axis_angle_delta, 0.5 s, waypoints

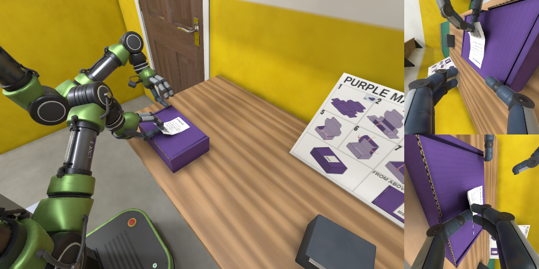R 416 25 927, 82 -1 -57, 57 -1 82, 0, tips 0 -7 144, 12 6 146, -12 7 146. L 509 114 955, 10 -88 -47, -6 47 -88, 49, tips 0 34 146, 12 -32 146, -12 -33 147. Base. Camera 247 -448 1371, 42 56 -71, 78 -63 -3

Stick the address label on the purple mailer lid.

right position: -0.2 0.0 -0.5; rotation: 0.64 0.33 0.70 0.1; thumb: 0.0 0.7 -0.3; index: 0.0 -0.7 -0.3; middle: 0.0 -0.6 -0.3
left position: 0.0 0.0 0.0; gripper: 5.0; thumb: 0.0 0.0 0.0; index: 0.0 0.0 0.0; middle: 0.0 -0.1 0.0
base: 0.0 0.0 0.0
